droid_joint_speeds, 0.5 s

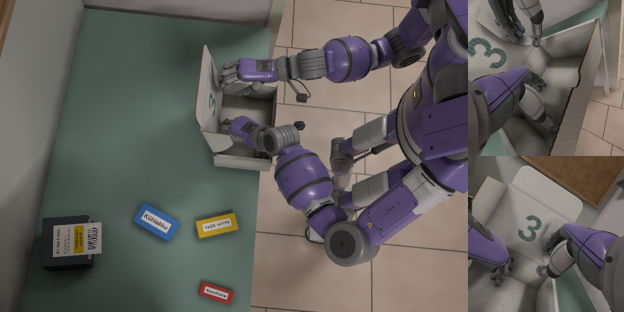R joints 7 6 -24 115 -25 -44 35, 468 -57 115, 53 10 -84, 85 -1 53, 35, tips 15 21 124, 21 72 125, 4 70 125, -13 74 122. L joints 48 36 -70 102 26 -52 27, 422 45 16, 5 5 -100, -76 65 0, 85, tips 15 3 125, 22 -99 125, 3 -95 125, -13 -96 121. Torso joints 520. Base. Camera 482 586 1354, -3 -35 -94, -100 -8 6

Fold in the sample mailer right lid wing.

[0.00, 0.00, 0.00, 0.00, 0.00, 0.00, 0.00, 0.60, 0.000, 0.000, 0.000, 0.000, 0.000, 0.000, 0.001, 0.006, 0.002, 0.000, 0.000, 0.000, 0.00, 0.00, 0.00, 0.00, 0.00, 0.00, 0.00, 0.32, 0.001, -0.014, 0.000, 0.000, 0.009, 0.000, 0.001, 0.004, 0.000, 0.000, 0.000, 0.000, 0.000, 0.000, 0.000, 0.000]
